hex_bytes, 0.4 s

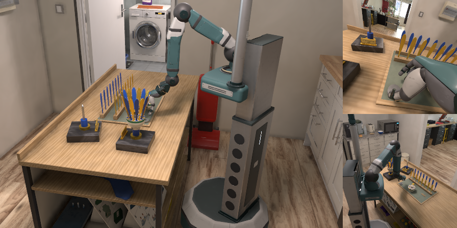R -126 811 1650, -20 90 -38, -89 0 46, 34, tips 15 13 124, 15 81 126, 7 43 74. Base. Camera 882, 1 45 90, 100 -3 0

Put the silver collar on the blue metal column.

7A17D9854800800800A43800800800800800800800800800800800800
